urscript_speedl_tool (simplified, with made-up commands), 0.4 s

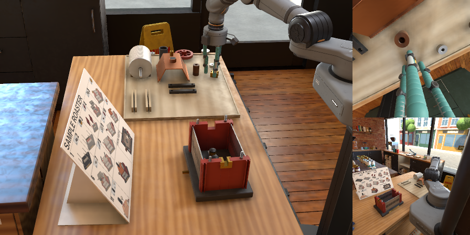R 174 843 1685, -1 100 0, -29 0 96, 40. Base. Camera 877, 1 54 84, 100 -2 0

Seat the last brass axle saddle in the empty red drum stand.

speedl(in_tool([0.000, 0.000, 0.001, 0.01, -0.01, 0.00]), a=5)
rq_move(225)
set_base([0.000, 0.000, 0.000])
